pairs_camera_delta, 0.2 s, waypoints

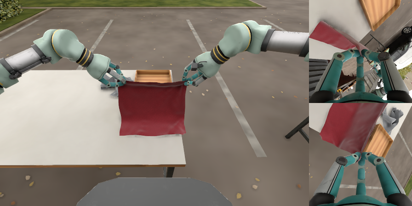R 136 -91 603, -48 41 77, -3 -89 46, 0, tips 0 -7 148, 7 5 149, -5 6 148. L -133 -90 603, 62 38 68, 4 -89 46, 0, tips 0 10 145, 7 -5 144, -4 -4 144. Base. Head 0 45. Camera 1397, 0 -70 -71

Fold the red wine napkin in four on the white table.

R: position x=+1 y=+5 z=+19 rotation rx=+1.4 ry=+0.0 rz=-0.7 grip=+7 thumb thumb_x=+0 thumb_y=+15 thumb_z=-8 index index_x=-18 index_y=-12 index_z=-12 middle middle_x=+16 middle_y=-14 middle_z=-12 | L: position x=+0 y=+6 z=+18 rotation rx=+1.4 ry=+0.0 rz=+0.7 grip=-1 thumb thumb_x=+0 thumb_y=-8 thumb_z=-4 index index_x=-9 index_y=+6 index_z=-6 middle middle_x=+8 middle_y=+6 middle_z=-6 | base forward=+0 left=+0 turn_left=+0.0 | head pan=+0.1 tilt=+0.0
